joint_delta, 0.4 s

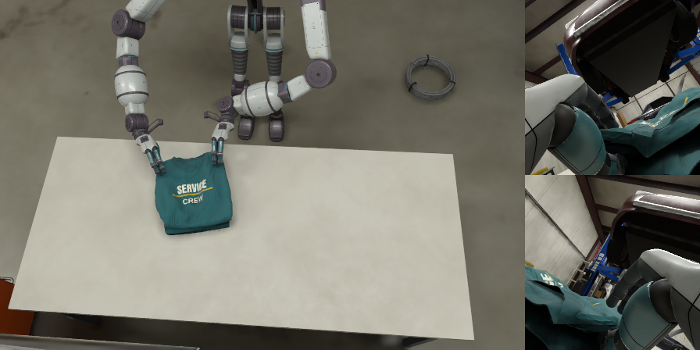R joints 26 48 -37 76 16 27 37, 751 -340 867, 71 43 -56, 51 23 83, 36, tips 21 29 153, 29 85 154, 6 85 155. L joints 61 16 -104 88 -43 -86 115, 696 -104 870, 83 -2 -55, -56 -4 -83, 35, tips 21 -30 153, 30 -86 154, 6 -85 155. Torso joints 562. Base. Camera 1556 213 2638, -41 -6 -91, -8 100 -3

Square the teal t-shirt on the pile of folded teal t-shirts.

R477513515523507498494498t500502500i500500500m500500499 L496503495521497483491499t500500500i500501500m500500500 B500500500
